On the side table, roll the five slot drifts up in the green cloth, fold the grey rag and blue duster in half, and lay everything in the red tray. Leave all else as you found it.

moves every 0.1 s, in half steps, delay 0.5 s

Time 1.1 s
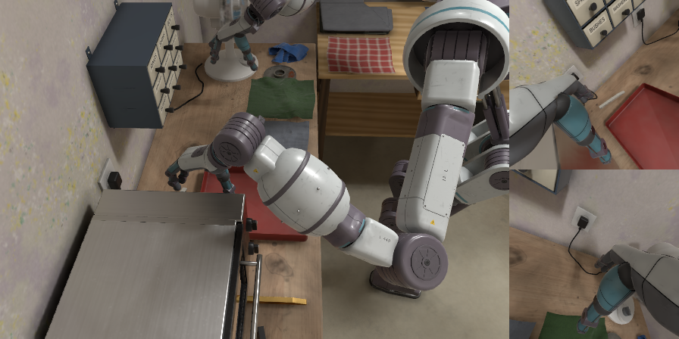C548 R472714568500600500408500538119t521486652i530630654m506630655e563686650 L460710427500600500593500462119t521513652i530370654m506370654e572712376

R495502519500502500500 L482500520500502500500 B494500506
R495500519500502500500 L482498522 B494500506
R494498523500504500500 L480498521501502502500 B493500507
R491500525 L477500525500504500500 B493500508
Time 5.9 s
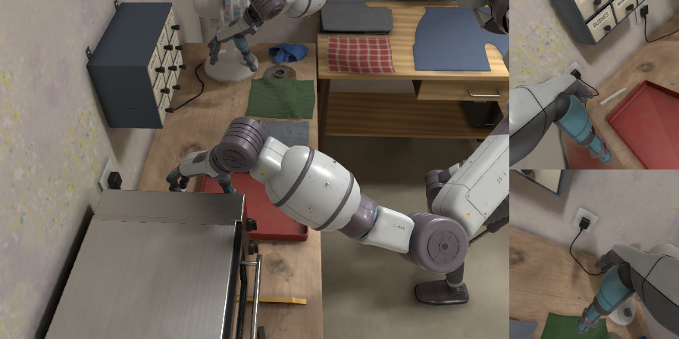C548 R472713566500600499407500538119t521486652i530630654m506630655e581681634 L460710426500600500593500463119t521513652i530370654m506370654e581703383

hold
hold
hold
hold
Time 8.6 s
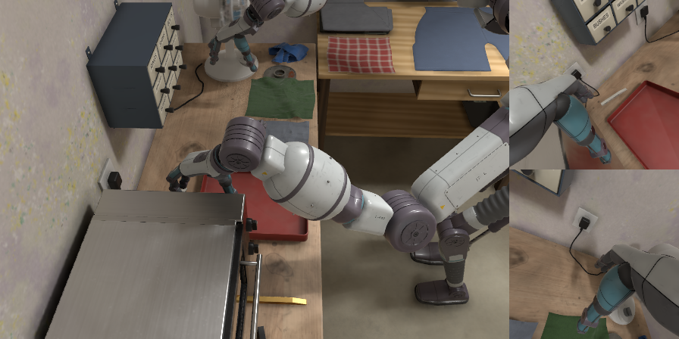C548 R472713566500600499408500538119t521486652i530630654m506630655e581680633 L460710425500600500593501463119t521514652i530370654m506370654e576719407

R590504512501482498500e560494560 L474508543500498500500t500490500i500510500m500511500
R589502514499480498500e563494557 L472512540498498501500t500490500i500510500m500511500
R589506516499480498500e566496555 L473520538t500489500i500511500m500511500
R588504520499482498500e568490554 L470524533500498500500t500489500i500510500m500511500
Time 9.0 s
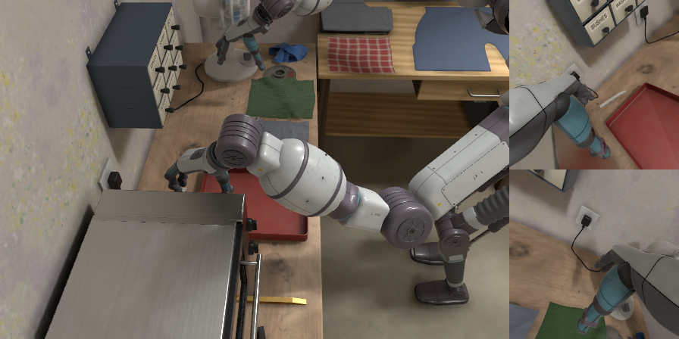C548 R482714567499600500405499531119t521486652i530630654m506630655e589682642 L457711430500600500593500463104t522504653i530380655m506380654e573718411

R586508527499482498500e576488556 L472530528t500490500i500510500m500511500
R581506537501482498500 L469530523499498502500t500490500i500505500m500505500
R578510548501482498500 L471536521499498502500t500498500i500505500m500505500
R572510555499482498500 L471536517t500498500i500505500m500503500
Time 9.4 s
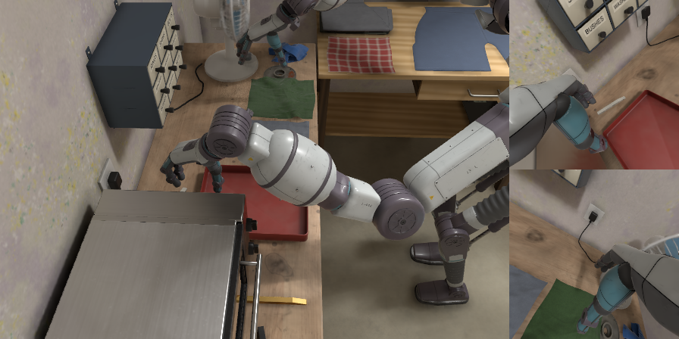C548 R501715570499600500402499518119t521486652i530630654m506630655e603681654 L452713439500600500594500465077t522491653i530393655m506394654e570717417

R569512560499482498500 L472538513t500502500i500501500m500501500
R566512563498482499500 L472540511t500492499i500506499m500502499
R563512565498484499500 L472542511t500499500i500501500m500501500
R563512565499484498500 L472540511499498502500t500499500i500502500
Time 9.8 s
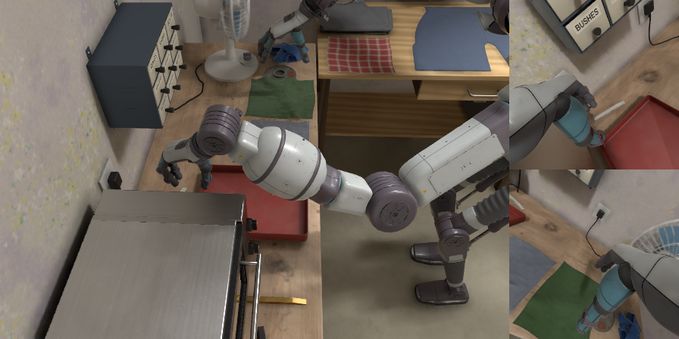C548 R518716576499600501400499505119t521486652i530630654m506630655e620678666 L446719445500600500594500466054t522479653i530404655m506405654e568717421

R564512563499484498500 L472540511t500501500i500499500
R564514563499484498500 L473540509i500499500
R556512555500486500500 L477536508
R546508546500488500500 L481528507
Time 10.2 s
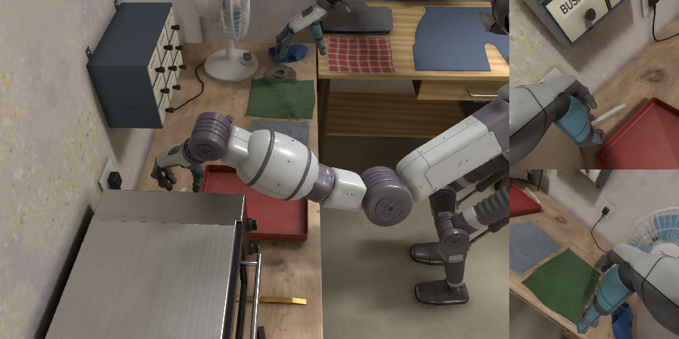C548 R531718587499600501400499493119t521486652i530630654m506630655e637673673 L440726448500600500594500466050t522478653i530408655m506407654e566716424

R534506534499490498500 L486522505500498500500
R524506525499494498500 L489516503
R511504513 L493508502
hold
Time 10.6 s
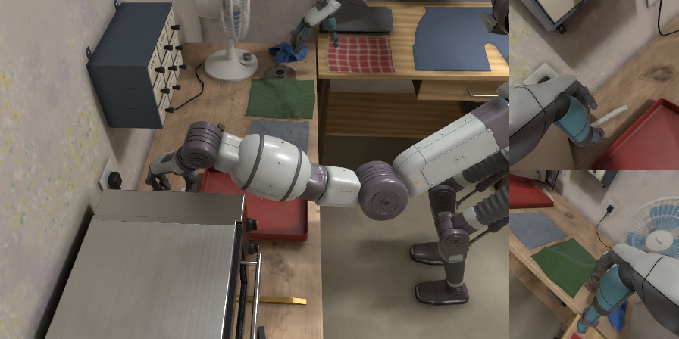C548 R546721601500600500402500480119t521486652i530630654m506630655e664661680 L434736450500600500594500467048t522476653i530409655m506408654e564715429

hold
R493500494500504500500 L500502500
R486502490500510500500
R479504484500516500500 L498504501
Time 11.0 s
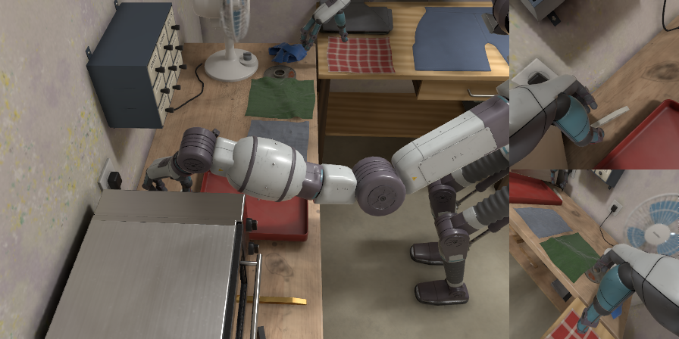C548 R553723608500600500403500474119t521486652i530630654m506630655e673656680 L431740451500600500595499467048t522476653i530408655m506408654e563714430

R473504478502520501500 L498506501
R467506470502526501500 L498508499
R461508467500532500500e430534491 L498508499501500502500
R458508466500534500500e423536487 L498508499
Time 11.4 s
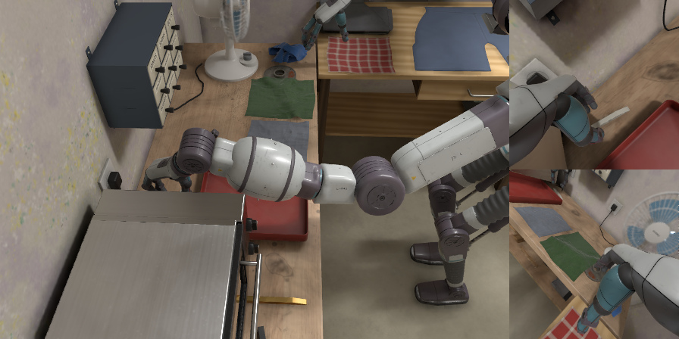C548 R552723607500600500403500476119t521486652i530630654m506630655e671657680 L431740452500600500595500467048t522476653i530408655m506408654e563714430

R456506465502534501500e416544481 L498510499
R458508464502534501500 L498510499
R456508465502534501500 L499510502
R456506465501534502500 L499508502
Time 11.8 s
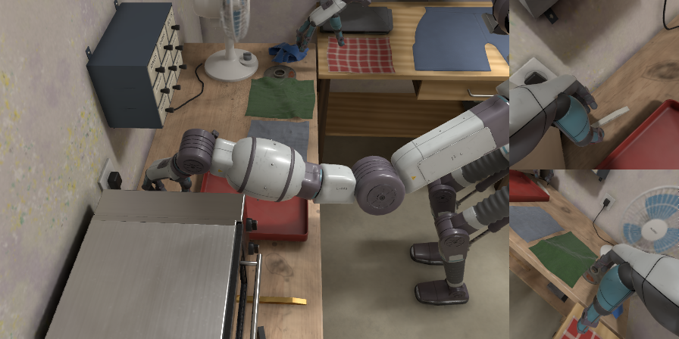C548 R546724603500600500400500493119t521486652i530630654m506630655e659664679 L431742452500600500595500467048t522476653i530408655m506408654e564715430

R458506464502534501500 L498510499
R458508466502534501500 L498510499
R456508465502534501500 L498508499499498502500
R458508466502534501500e416530450 L498510499
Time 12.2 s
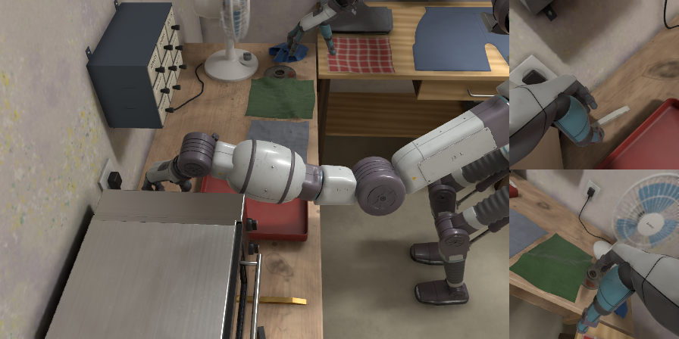C548 R537725595500600499402500518119t521486652i530630654m506630655e642673674 L430743452499600500595501467048t522476653i530408655m506408654e564715431

R458508466502534501500 L498510499
R457510468502534501500 L498508499502500501500
R457516468502534501500 L500508500
R451522468502534501500 L498508499
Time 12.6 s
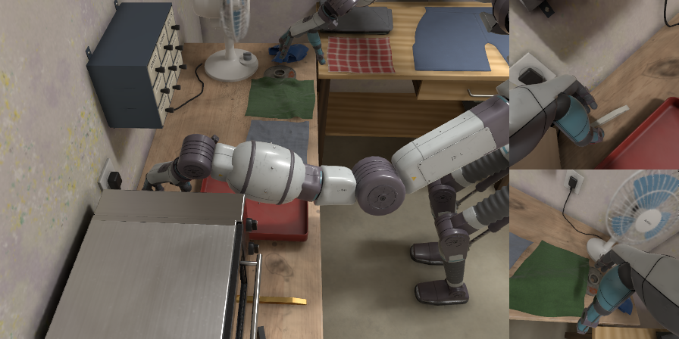C548 R528727588500600499409500542119t521486652i530630654m506630655e624682666 L430745452499600500595501468048t522476653i530408655m506408654e564716431

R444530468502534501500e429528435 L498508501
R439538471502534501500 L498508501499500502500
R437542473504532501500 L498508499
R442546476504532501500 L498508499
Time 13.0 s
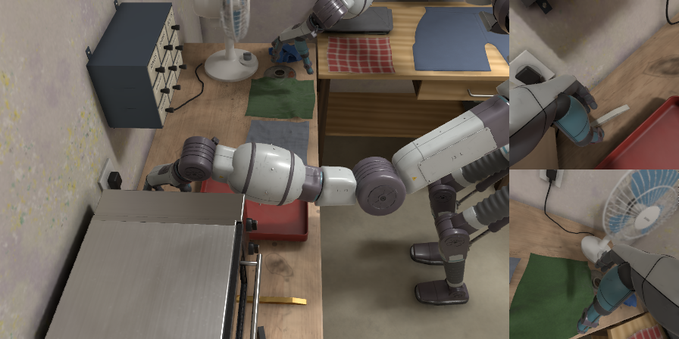C548 R519729582500600500423500564119t521486652i530630654m506630655e608689655 L430747452498600501595502468048t522476653i530408655m506408654e565716431

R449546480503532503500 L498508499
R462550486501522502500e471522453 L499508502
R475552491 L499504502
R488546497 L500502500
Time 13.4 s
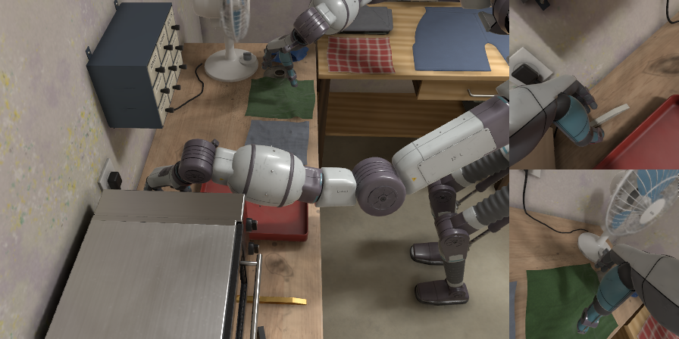C548 R507735576500600500441500581119t521486652i530630654m506630655e593695641 L429749452497600500595503468048t522476653i530408655m506408654e565717431

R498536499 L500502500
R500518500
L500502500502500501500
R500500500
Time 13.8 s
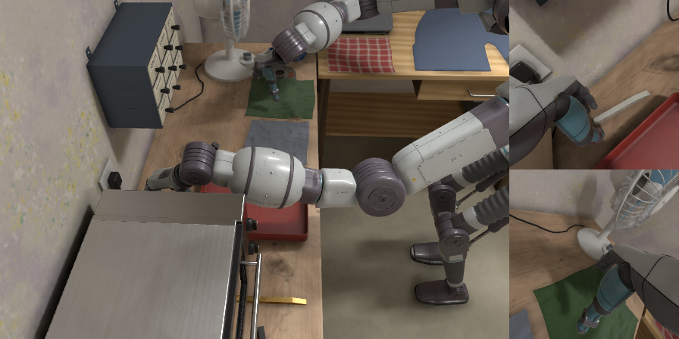C548 R497745572500600502458498591119t521486652i530630654m506630655e587700630 L429751452497600500595503468048t522476653i530408655m506408654e565717432

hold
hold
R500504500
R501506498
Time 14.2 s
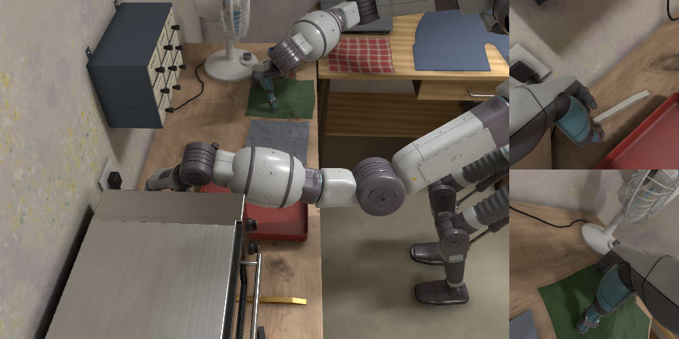C548 R496751571499600502457498590119t521486652i530630654m506630655e587702629 L429751452497600501595503468048t522476653i530408655m506408654e565717432

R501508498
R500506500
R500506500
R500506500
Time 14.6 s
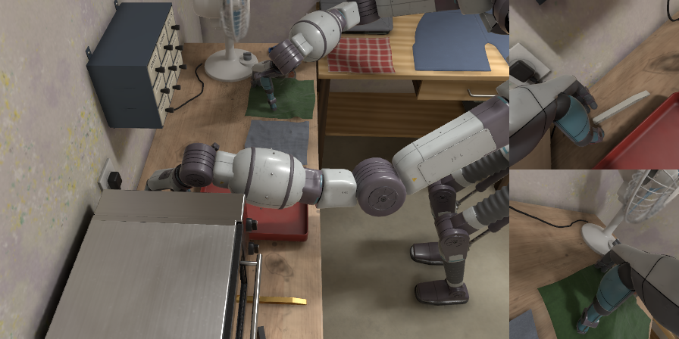C548 R496751572499600502457498590119t521486652i530630654m506630655e588702630 L429751452497600501595503468048t522476653i530408655m506408654e565717432

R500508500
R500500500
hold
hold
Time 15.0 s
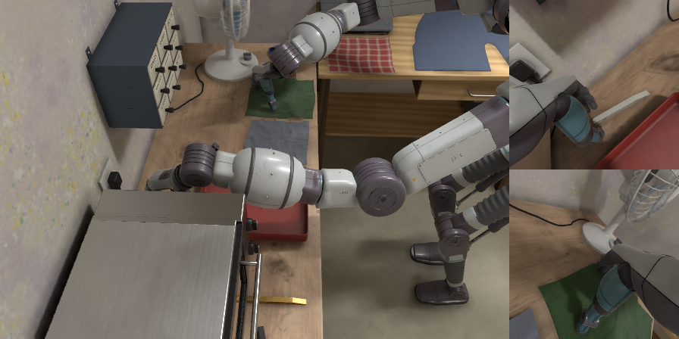C548 R496753571499600502457498590119t521486652i530630654m506630655e588703629 L429751452497600501595503468048t522476653i530408655m506408654e565717432

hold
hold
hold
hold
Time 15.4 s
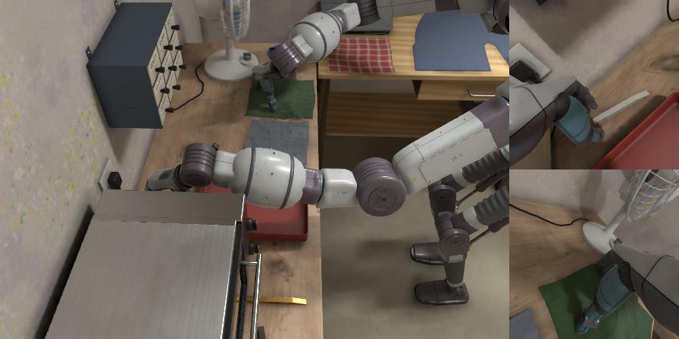C548 R496753571499600501457498590119t521486652i530630654m506630654e588703629 L429751452497600501595503468048t522476653i530408655m506408654e565717432

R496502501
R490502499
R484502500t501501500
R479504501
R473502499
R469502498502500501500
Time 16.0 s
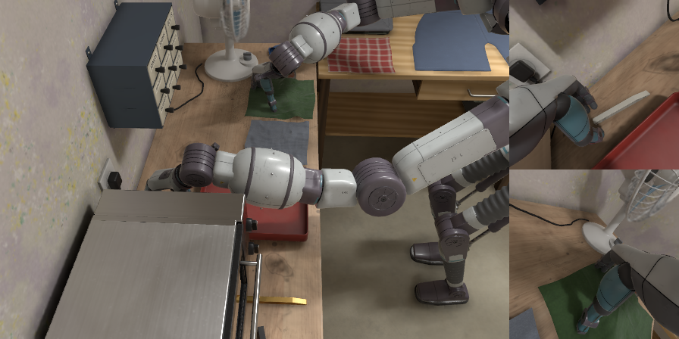C548 R496753571499600502457498590119t521486652i530630654m506630654e588703629 L429751452497600501595503468048t522476653i530408655m506408654e565717432

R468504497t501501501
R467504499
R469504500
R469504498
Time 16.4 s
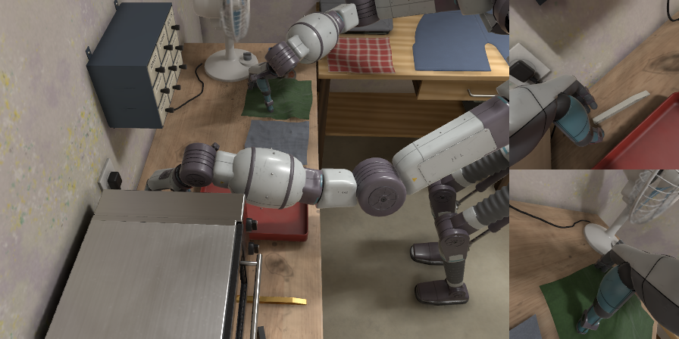C548 R492753571499600501457498590119t521486651i530630654m506630654e586703627 L429751452497600501595503468048t522476653i530408655m506408654e565717432

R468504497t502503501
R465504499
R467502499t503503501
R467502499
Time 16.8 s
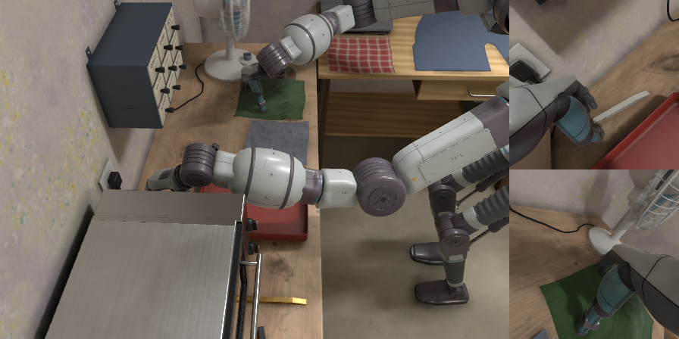C548 R485753571500600502457498590119t521485651i530630654m506630654e582702623 L429751452497600501595503468048t522476653i530408655m506408654e565717432

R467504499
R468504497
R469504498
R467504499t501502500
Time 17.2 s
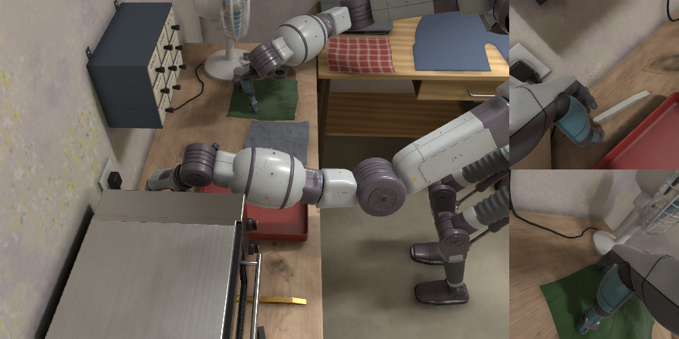C548 R478753570500600502457499590119t521486652i530630654m506630654e579702619 L429751452497600501595503468048t522476653i530408655m506408654e565717432

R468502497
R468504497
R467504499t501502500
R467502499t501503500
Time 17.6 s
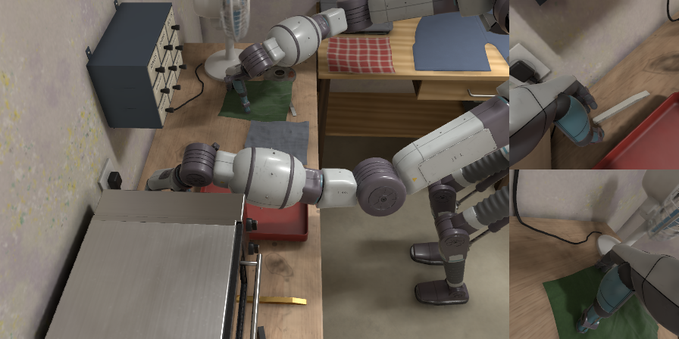C548 R472753570500600501457499590119t522486652i530630654m506630654e576701614 L429751452497600501595503468048t522476653i530408655m506408654e565717432

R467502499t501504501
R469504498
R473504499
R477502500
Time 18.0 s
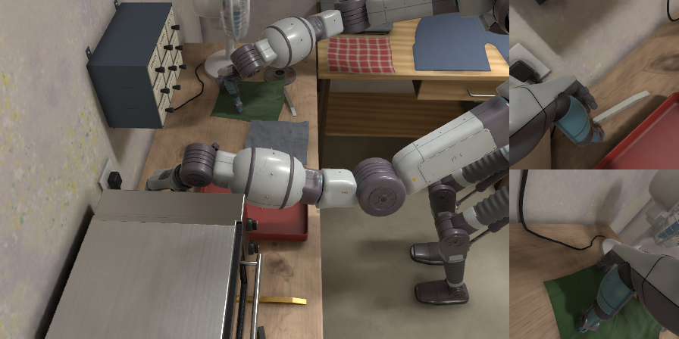C548 R465753570500600502457498590119t522487651i530630654m506630654e573700609 L429751452497600501595503468048t522476653i530408655m506408654e565717432

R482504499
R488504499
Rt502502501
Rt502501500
